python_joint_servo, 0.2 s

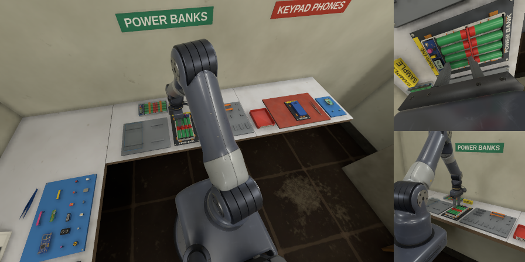R joints -7 53 81 0 46 103, 552 62 829, 0 0 -100, -99 11 0, 44. Torso joints 512. Base. Camera 9 132 1525, 53 -17 -83, -31 -95 0
arm.servo_j([-0.122, 0.933, 1.408, 0.007, 0.800, 1.798])
arm.gripper.move(0.044)
torso.move(0.512)
base.move(0.000, 0.000, 0.000)

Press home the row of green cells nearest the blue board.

arm.servo_j([-0.121, 0.950, 1.409, 0.010, 0.781, 1.795])
